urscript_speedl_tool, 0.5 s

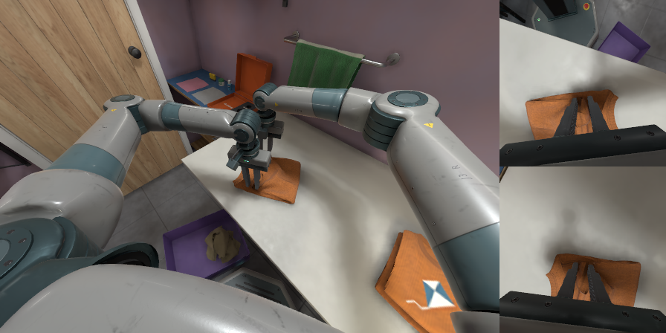R 67 527 507, 5 100 -2, 94 -6 -34, 24. L 11 528 352, 9 100 -3, -94 9 34, 25. Base. Head 18 50. Camera 570, 0 77 64, 100 0 0

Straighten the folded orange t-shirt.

speedl(in_tool([-0.001, -0.021, -0.002, 0.14, 0.00, 0.00]), a=5) # right
rq_move(175) # right
speedl(in_tool([0.000, 0.020, -0.005, -0.16, -0.01, 0.00]), a=5) # left
rq_move(175) # left
set_base([0.000, 0.000, 0.000])
set_head([0.00, 0.00])
